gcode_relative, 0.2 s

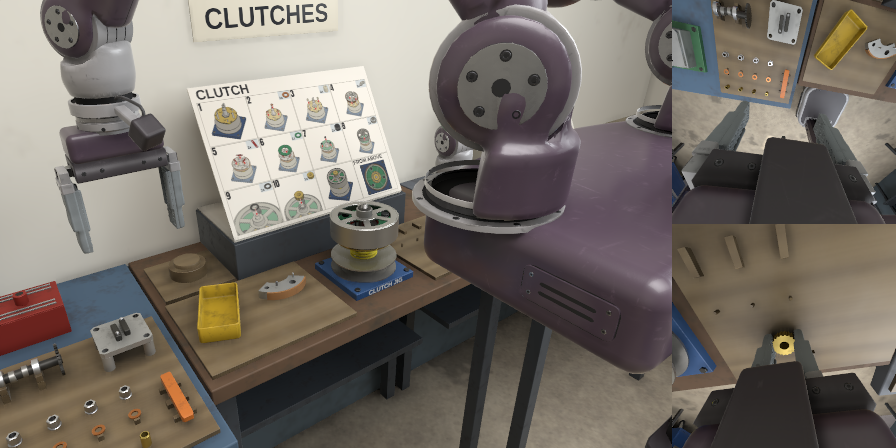R 440 -194 23, 0 0 -100, 0 -100 0, 29. L 374 429 269, 0 0 -100, 0 -100 0, 94. Base. Camera -197 532 532, 74 -51 -44, -57 -82 -1

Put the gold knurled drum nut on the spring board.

T1 G91 G1 X0.2 Y0.1 Z0.6 A0.0 B0.0 C0.0 S43.9
